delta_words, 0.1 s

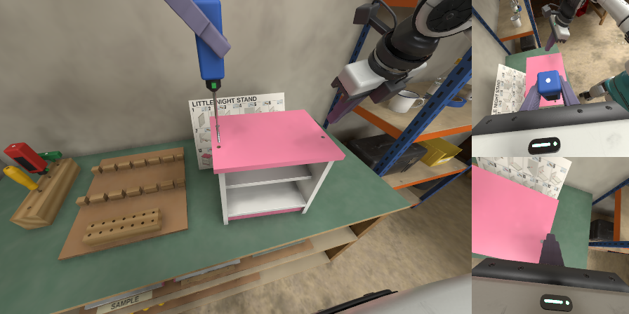R 249 228 388, 1 88 48, 95 -17 28, 0. L -28 60 340, 68 72 10, 15 0 -99, 42. Base. Head -15 43. Camera 585, 0 69 73, 100 0 0

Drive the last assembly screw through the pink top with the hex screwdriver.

R right 0 L right 0 close 10 B500500500
